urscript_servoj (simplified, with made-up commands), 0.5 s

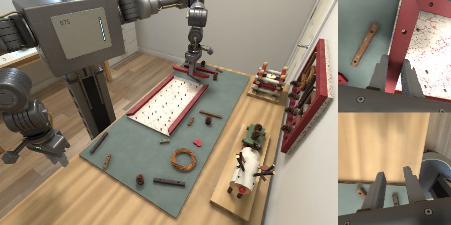R joints 107 45 -118 117 -71 4 38, 465 -317 103, 0 0 -100, -85 -53 0, 29. L joints 111 73 -120 128 -79 -1 -21, 364 450 95, 0 1 -100, 28 -96 -1, 21. Torso joints 747. Base. Camera 956 -278 630, -54 50 -68, 68 74 0
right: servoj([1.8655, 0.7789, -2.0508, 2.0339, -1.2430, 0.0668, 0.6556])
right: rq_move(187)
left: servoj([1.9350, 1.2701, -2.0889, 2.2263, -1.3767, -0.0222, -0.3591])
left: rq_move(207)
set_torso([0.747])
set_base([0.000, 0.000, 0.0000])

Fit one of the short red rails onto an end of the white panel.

right: servoj([1.8652, 0.7792, -2.0509, 2.0330, -1.2429, 0.0670, 0.6547])
left: servoj([1.8331, 1.2600, -2.1086, 2.1754, -1.2861, -0.0990, -0.4049])
left: rq_move(255)
set_base([0.000, 0.000, -0.0002])
